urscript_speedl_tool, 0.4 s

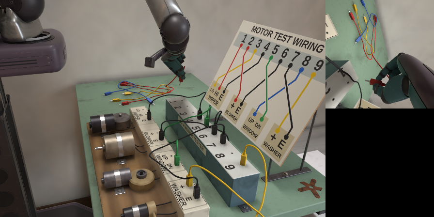R 63 315 920, 48 82 29, -52 0 86, 0, tips 16 39 122, 16 60 125, 6 45 62, -10 43 56, -22 42 50. Base. Camera 489, 0 43 90, 100 0 0

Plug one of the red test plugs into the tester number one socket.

speedl(in_tool([0.058, -0.044, 0.062, 0.26, -0.57, 0.27]), a=5)
rq_move(255)
set_thumb([0.000, 0.000, 0.000])
set_index([0.000, 0.000, 0.000])
set_middle([0.000, 0.000, 0.000])
set_ring([0.000, 0.000, 0.000])
set_little([0.000, 0.000, 0.000])
set_base([0.000, 0.000, 0.000])
